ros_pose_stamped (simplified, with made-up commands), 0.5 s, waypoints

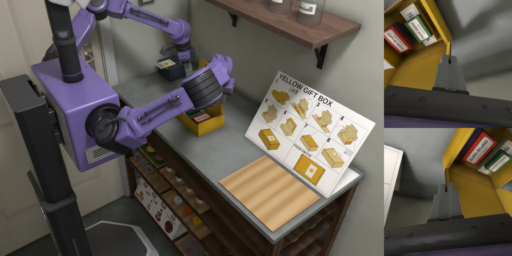R 575 -120 165, 31 25 -92, -61 79 1, 2. L 583 114 167, 16 -14 -98, 61 79 -1, 2. Base. Camera -228 -1040 980, 46 64 -62, 82 -58 1
right_pose: {position: {x: 0.5751, y: -0.1202, z: 0.1648}, orientation: {x: -0.314, y: 0.928, z: 0.070, w: 0.189}}
right_gripper: {position: 0.0020}
left_pose: {position: {x: 0.5832, y: 0.1145, z: 0.1673}, orientation: {x: 0.322, y: 0.941, z: -0.039, w: 0.098}}
left_gripper: {position: 0.0020}
base: {forward: 0.0000, left: 0.0000, turn_left: 0.000}

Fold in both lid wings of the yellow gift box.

right_pose: {position: {x: 0.5682, y: -0.1029, z: 0.1648}, orientation: {x: -0.112, y: 0.974, z: 0.024, w: 0.195}}
right_gripper: {position: 0.0029}
left_pose: {position: {x: 0.5787, y: 0.0994, z: 0.1672}, orientation: {x: 0.113, y: 0.988, z: -0.012, w: 0.106}}
left_gripper: {position: 0.0029}
base: {forward: 0.0001, left: 0.0000, turn_left: 0.000}
